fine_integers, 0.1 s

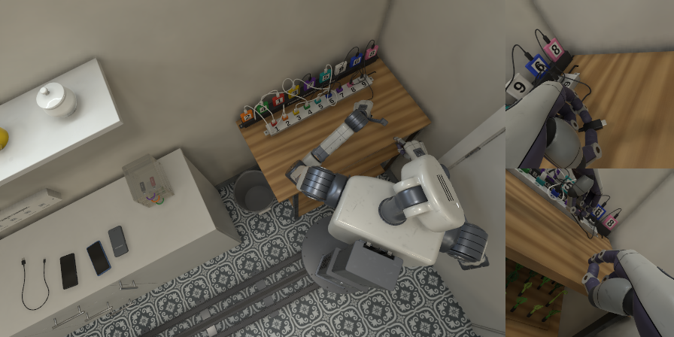R 457 -38 857, 29 23 -93, 68 63 37, 0, tips 33 78 94, 28 110 122, 6 40 64, -10 37 59, -22 37 54. L 552 156 883, 16 -19 -97, -98 -15 -13, 2, tips 18 -34 106, 18 -58 108, 7 -44 65, -10 -42 58, -22 -41 52. Base. Camera -223 175 2256, 23 25 -94, 42 -90 -13
45703,-3757,85684,11844,26710,4973,0,3287,7791,9433,2843,10954,12173,557,4028,6413,-991,3746,5855,-2228,3713,5440,55224,15596,88340,23170,-20229,3802,208,1754,-3393,10610,1833,-5796,10776,660,-4405,6507,-989,-4200,5762,-2195,-4094,5249,0,0,0

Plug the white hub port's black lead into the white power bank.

45930,-4357,85545,11775,26492,5578,0,3280,7788,9429,2835,10950,12176,565,3967,6443,-993,3750,5848,-2214,3715,5431,59306,19696,90849,22372,-24163,2665,0,1772,-3643,10501,1931,-5470,10606,658,-4450,6479,-994,-4207,5760,-2168,-4089,5259,14,-11,0
